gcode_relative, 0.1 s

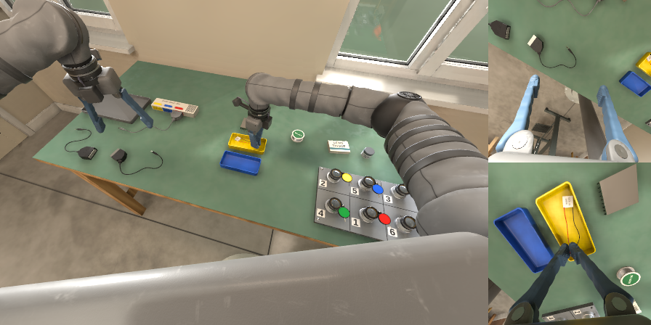R 553 -105 44, 0 0 -100, 81 -59 0, 0. L 524 296 225, 0 0 -100, 2 -100 0, 124. Camera 90 -8 633, 54 -6 -84, -11 -99 0

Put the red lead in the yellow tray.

T1 G91 G1 X1.0 Y-0.8 Z-5.4 A0.0 B0.0 C0.3 S0.0
